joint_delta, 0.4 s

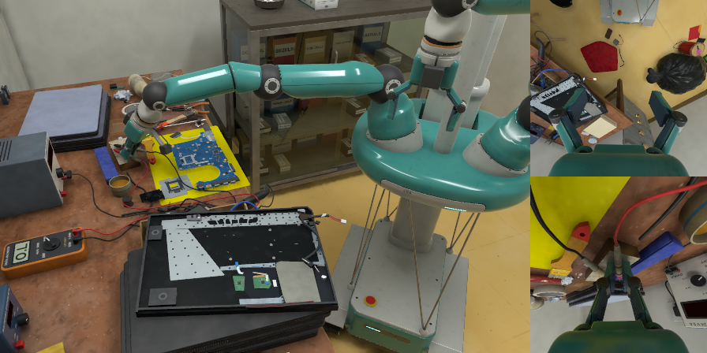R joints 51 62 21 -34 55 52, 447 -821 805, 6 -54 -84, 99 -5 10, 10. L joints -45 39 62 -14 93 46, 432 -77 1075, 0 0 -100, 0 100 0, 96. Torso joints 457. Camera 1176 -70 1465, -73 -32 -61, -41 91 1

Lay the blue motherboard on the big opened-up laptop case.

R500499501499500501515
